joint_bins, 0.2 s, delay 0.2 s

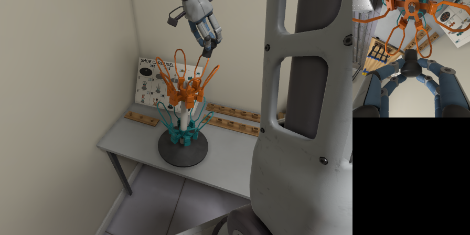R joints 1 17 93 -31 75 8, 760 -129 493, -4 -49 -87, 100 0 -5, 24, tips 19 -19 144, 18 21 145, -18 18 146, -18 -18 145. Torso joints 483. Base. Head -19 44. Camera 252 163 698, 68 -23 -69, -32 -95 0

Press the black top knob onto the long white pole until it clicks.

115 136 136 119 127 155 20 128 127 129 128 130 130 128 130 130 128 126 130 128 128 128 128 128 128
